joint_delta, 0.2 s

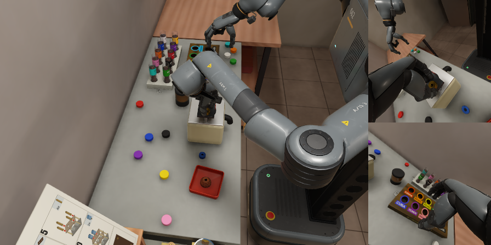R joints 43 100 -66 140 38 -51 79, 490 -260 997, 1 0 -100, 100 -1 1, 73, tips 17 2 123, 28 91 125, 6 91 125, -13 40 67. L joints 64 61 -64 105 114 -67 -59, 508 94 983, 0 2 -100, 32 95 2, 25, tips 17 -25 124, 25 -67 125, 6 -67 124, -13 -40 63. Torso joints 703. Base. Camera 472 717 1642, 12 -64 -76, -99 -16 -2

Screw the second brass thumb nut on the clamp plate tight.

R500499500499500500500501t500500500i500501500m500501500r500500500 L479577474614377662788499t499499500i500500500m500500500r500499503 B500500500
